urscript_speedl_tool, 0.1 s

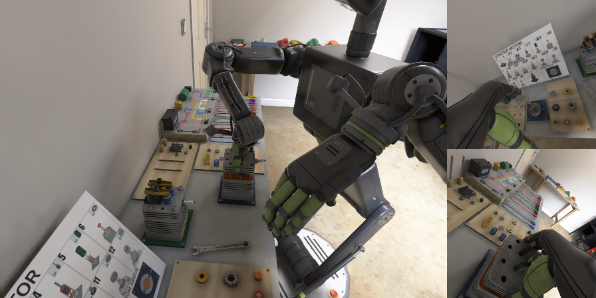R 60 515 699, -3 100 9, 7 -9 99, 96, tips 15 -9 124, 21 106 124, 4 103 126, -12 104 122, -28 97 106. L 133 313 291, 0 100 0, 94 0 34, 96, tips 15 12 123, 21 -106 124, 4 -106 125, -13 -107 122, -28 -104 102. Base. Camera 652, 1 56 83, 100 -2 0

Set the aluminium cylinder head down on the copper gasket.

speedl(in_tool([-0.003, 0.003, 0.002, 0.00, 0.00, 0.00]), a=5) # right
rq_move(34) # right
set_thumb([0.000, 0.000, 0.000]) # right
set_index([0.000, 0.000, 0.000]) # right
set_middle([0.000, 0.000, 0.000]) # right
set_ring([0.000, 0.000, 0.000]) # right
set_little([0.000, 0.000, 0.000]) # right
speedl(in_tool([0.000, 0.000, 0.000, 0.00, 0.00, 0.00]), a=5) # left
rq_move(0) # left
set_thumb([0.000, 0.000, 0.000]) # left
set_index([0.000, 0.000, 0.000]) # left
set_middle([0.000, 0.000, 0.000]) # left
set_ring([0.000, 0.000, 0.000]) # left
set_little([0.000, 0.000, 0.000]) # left
set_base([0.000, 0.000, 0.00])
